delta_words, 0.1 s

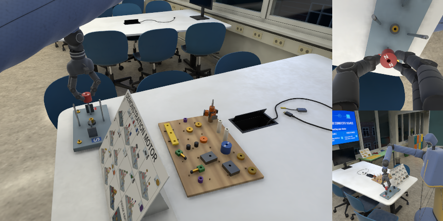R -375 509 899, -1 100 0, -82 -1 -57, 28, tips 0 -26 176, 15 26 178, -15 24 178. Base. Camera 650, 0 56 83, 100 1 0

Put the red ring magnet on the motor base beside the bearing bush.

R down 2 close 15t500515495i500486496m500489497 B500500500
